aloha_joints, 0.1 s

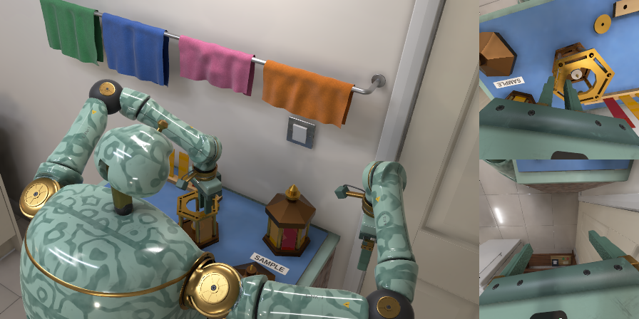R joints 128 76 -99 104 -132 140 -127, 410 -435 273, 0 -1 -100, 98 20 0, 110. L joints 128 14 -118 106 136 -77 74, 421 37 159, 0 0 -100, 44 90 0, 20. Torso joints 317. Base. Camera -446 -561 1119, 70 39 -60, 52 -86 4
[2.228, 0.249, -2.062, 1.852, 2.377, -1.337, 1.300, 0.18, 2.242, 1.333, -1.724, 1.811, -2.303, 2.439, -2.209, 1.00, 0.317, 0.000, 0.000, 0.000]

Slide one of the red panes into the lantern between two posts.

[2.204, 0.313, -2.032, 1.795, 2.402, -1.431, 1.111, 0.23, 2.241, 1.333, -1.723, 1.811, -2.302, 2.438, -2.209, 1.00, 0.317, 0.000, 0.000, 0.000]
